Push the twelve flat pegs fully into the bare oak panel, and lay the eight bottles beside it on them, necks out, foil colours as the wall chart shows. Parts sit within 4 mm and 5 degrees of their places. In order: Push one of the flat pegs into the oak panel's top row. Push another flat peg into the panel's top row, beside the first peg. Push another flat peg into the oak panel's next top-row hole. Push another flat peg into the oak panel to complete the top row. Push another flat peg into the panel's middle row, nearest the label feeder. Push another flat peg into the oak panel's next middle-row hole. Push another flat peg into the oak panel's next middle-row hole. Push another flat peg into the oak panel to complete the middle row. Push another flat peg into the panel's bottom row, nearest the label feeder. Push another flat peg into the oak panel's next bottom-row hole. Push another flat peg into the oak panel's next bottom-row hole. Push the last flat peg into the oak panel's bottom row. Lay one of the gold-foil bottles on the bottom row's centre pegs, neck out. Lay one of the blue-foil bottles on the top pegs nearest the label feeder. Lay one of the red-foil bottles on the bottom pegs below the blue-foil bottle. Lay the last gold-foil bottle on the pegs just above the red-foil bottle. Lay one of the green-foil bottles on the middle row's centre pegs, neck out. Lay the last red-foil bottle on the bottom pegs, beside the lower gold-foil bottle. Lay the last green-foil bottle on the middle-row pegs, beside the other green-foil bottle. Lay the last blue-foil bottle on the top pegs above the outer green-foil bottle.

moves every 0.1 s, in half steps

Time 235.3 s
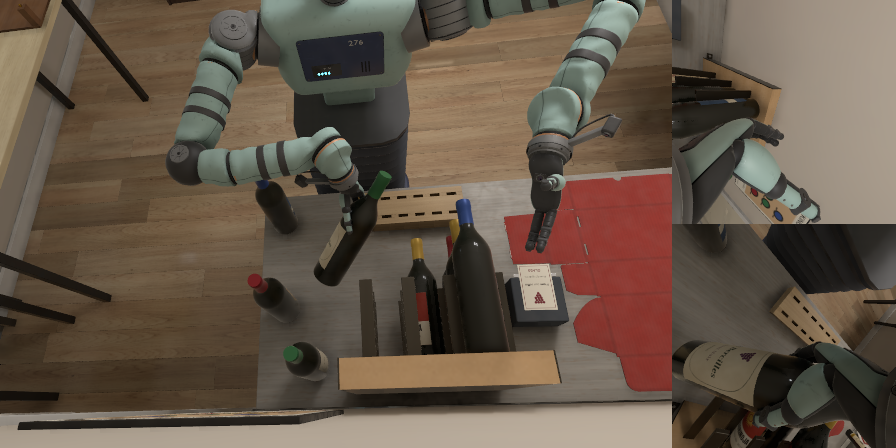C566 R480720342512557419533575557067t515502605i518582605m503580605e397676362 L550645309456447428499420560081t512511603i518411604m503411606e600636419

R525490529482474519500
R525490529479474517500
R525492527479474515500
R526494525479474515500i500475501
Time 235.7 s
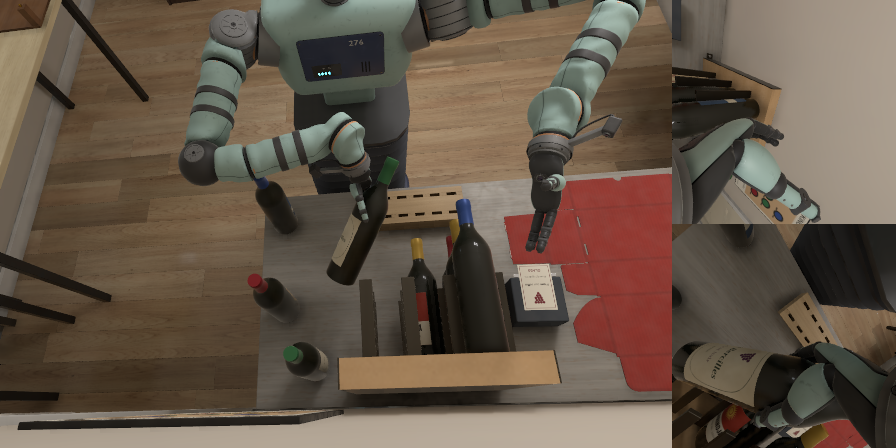C566 R487719347523547415513585550067t514502605i518583605m503581605e405674360 L550645309456447428499420560081t512511603i518411604m503411606e599636419

R526494525476474514500
R526496525476474514500
R528496522474474512500e534510498
R529496520474474510500e531514499
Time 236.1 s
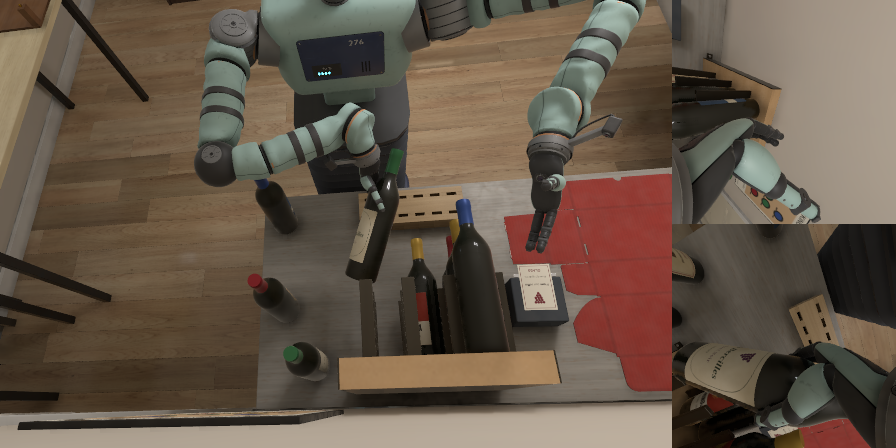C566 R494720351537535414497593536067t513503605i518583605m503581605e413675359 L550645309456447428499420560081t512511603i518411604m503411606e599636419

R529496518475474508500e529510500
R528498516475472508500t494527497e525508501
R528498516473472506500e523510501
R530496514472474504500e523510503
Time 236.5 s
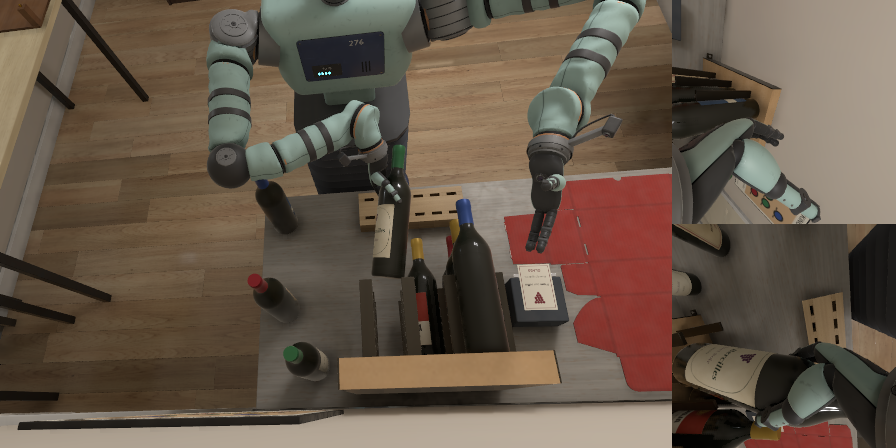C566 R502720353554522419487598518067t512503605i518583605m503582605e418677359 L550645309456447428499420560081t512511603i518411604m503411606e599636419

R534498515472474502500e525512502
R538498514474476502500
R542500513480482501500
R539498510485490499500
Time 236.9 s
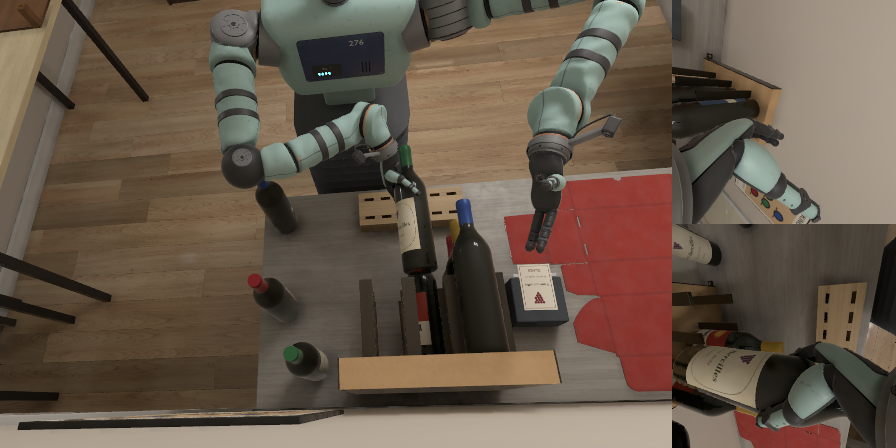C566 R512721356566511425484599501067t511503605i518583605m503582605e424680360 L550645309456447428499420560081t512511603i518411604m503411606e599636419

R522496507492494500500
hold
hold
R495492503t498526497i500473500
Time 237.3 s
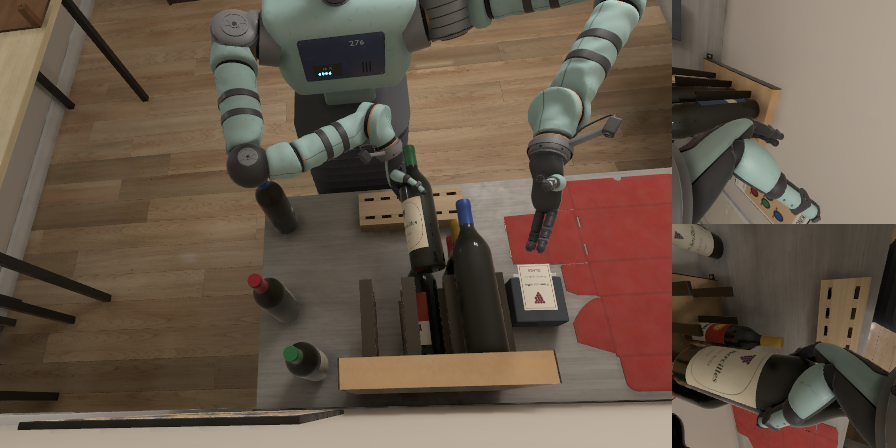C566 R514721356567511426484599500067t511503605i518583605m503582605e427680360 L550645309456447428499420560081t512511603i518411604m503411606e599636419

hold
hold
hold
R499490504
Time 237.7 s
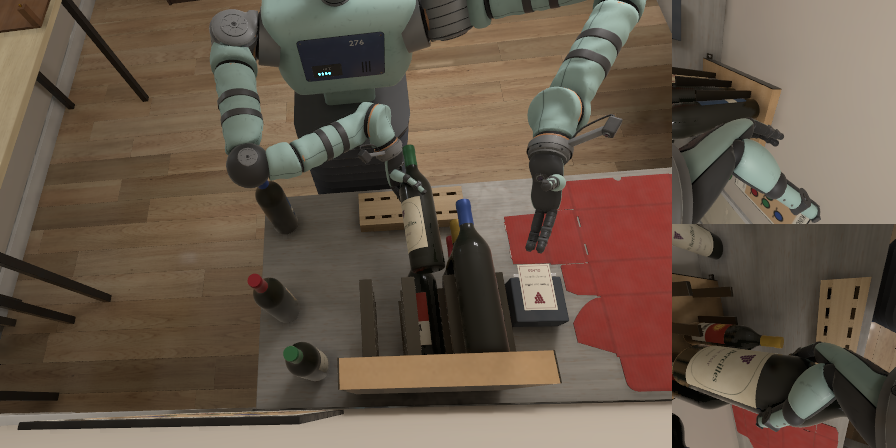C566 R514721356567511426484599500067t511503605i518583605m503582605e427680360 L550645309456447428499420560081t512511603i518411604m503411606e599636419

hold
Rt499526498m501483499
R497492503494500499500
hold
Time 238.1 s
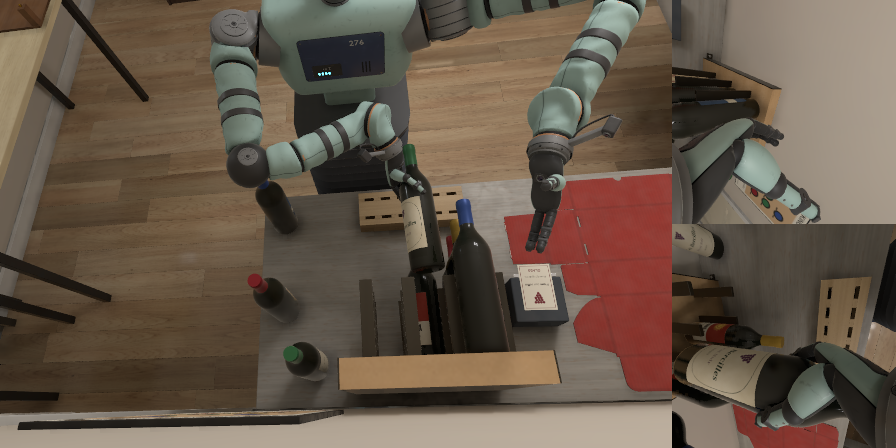C566 R514721356567510426484599500067t513503605i518583605m503582605e427680360 L550645309456447428499420560081t512511603i518411604m503411606e599636419

R497494488494504499500
R500498463490508500500
R501502442490508500500
R501500432492506500500
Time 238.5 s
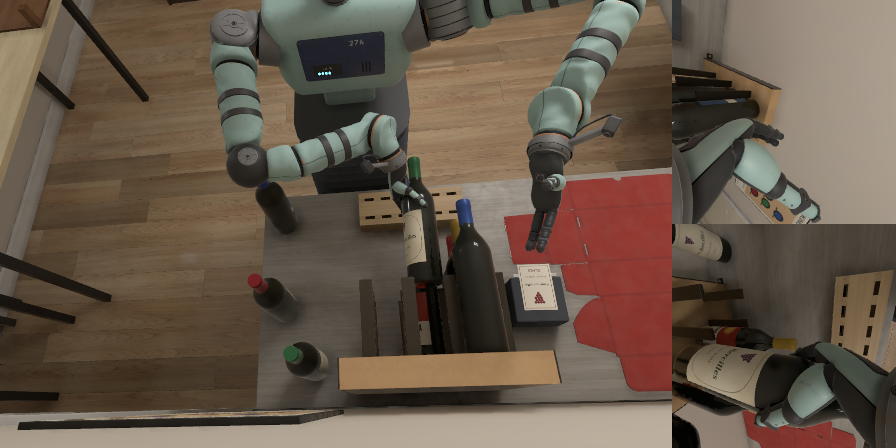C566 R515723346563508423484599497067t513503605i517583605m503581605e427680360 L550645309456447428499420560081t512511603i518411604m503411606e599636419

R498498427
R497496425
R497496425494500499500
R497496425
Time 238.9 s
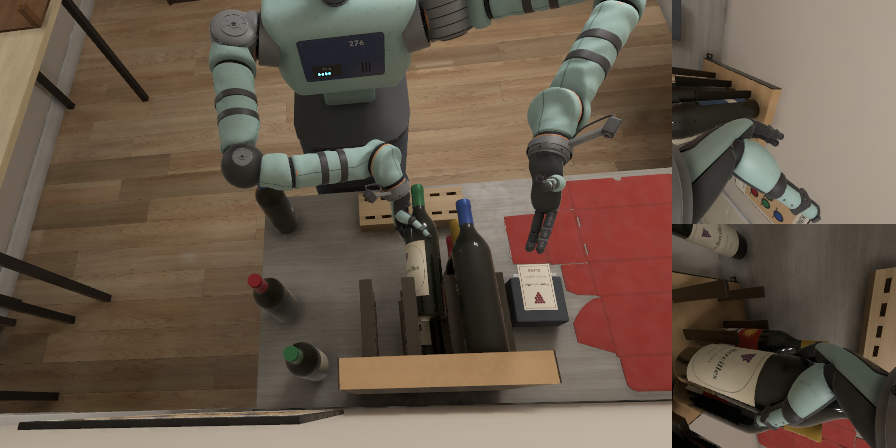C566 R515724329562507422484599497067t513503605i517583605m503581605e424679360 L550645308456447428499420560081t512511603i518411604m503411606e599636419

R498496429
R499496431
R496496439t496526497
R497496449
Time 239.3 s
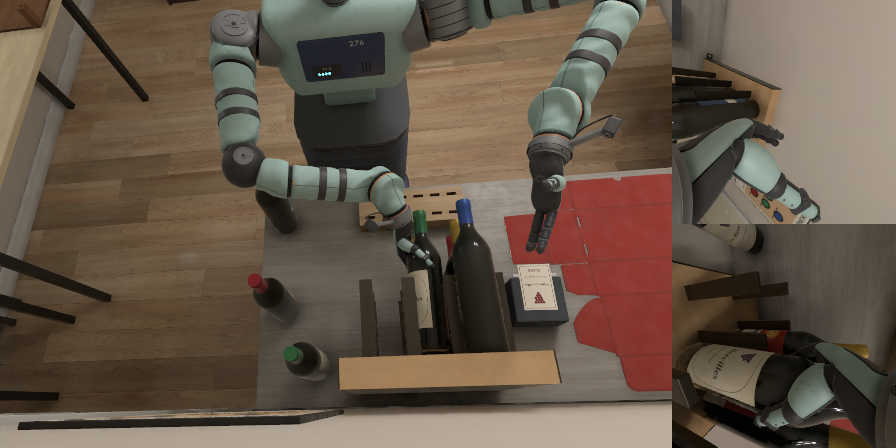C566 R516725313562507422484599497067t513503605i517583605m503582605e425678360 L550645308456447428499420560081t512511603i518411604m503411606e599636419

R496498464494500499500
R497498476
R497502488t498513500i500486502m501491500
R497506497t501500500i500501500m500500501
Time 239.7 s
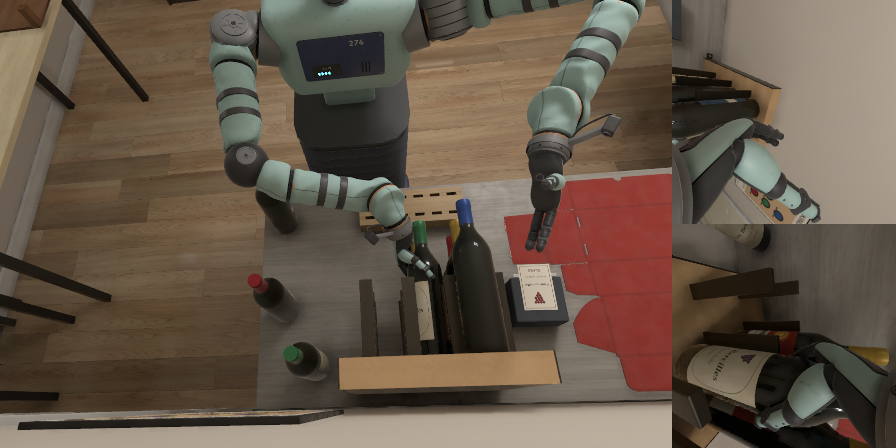C566 R515726309563506422484599495068t513502605i517583605m502581605e426679360 L550645309456447428499420560081t512511603i518411604m503411606e599636419

R499506496494500499500t501500500m500501500
R499504496t500499500i500501500m500502500
Rt500499501i500501501m500502500
Rt500498500i500502500m500503500
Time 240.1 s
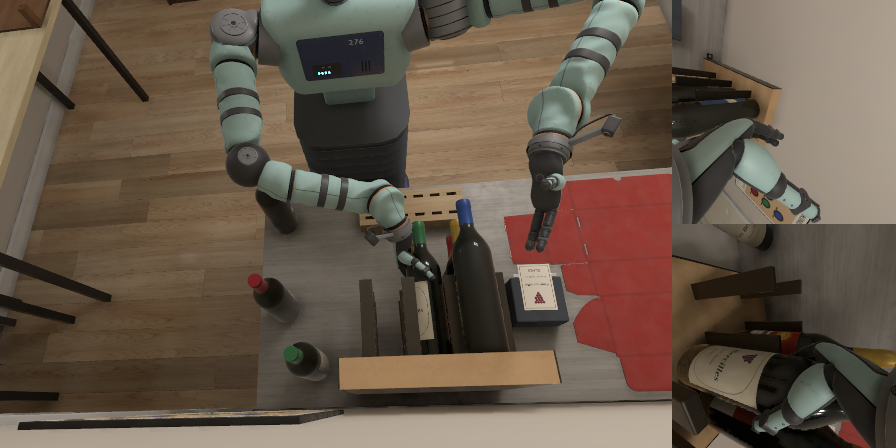C566 R516727308563504422484599493076t513497605i517588605m502584605e427680360 L550645309456447428499420560081t512511603i518411604m503411606e599636419

R497500505502498502500t500492499i500504499m501506500
R495498507504494501500t500492498i500501499
R494498508504492499500t500493498i501501500
R492498508506492499500t500496498
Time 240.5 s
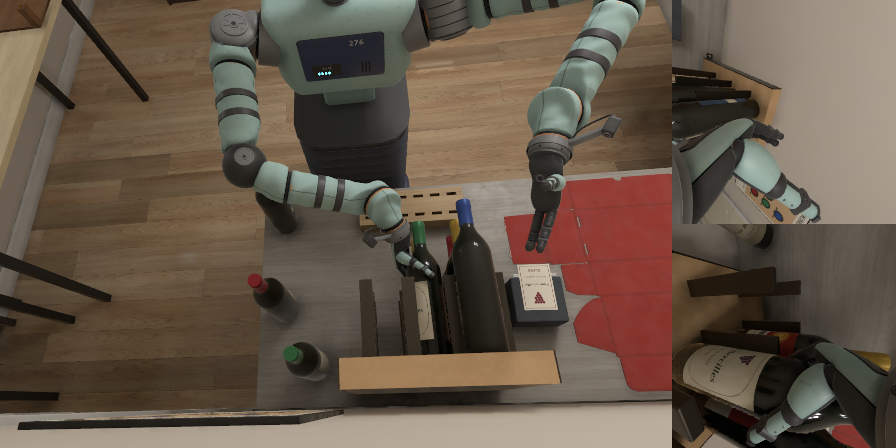C566 R515728309566507425484599495081t513488603i518589604m503589605e425679360 L550645309456447428499420560081t512511603i518411604m503411606e599636419

R494496508506492501500t500499500
Rt500501501
R496496501500500500500
Rt500502501i500499500
hold
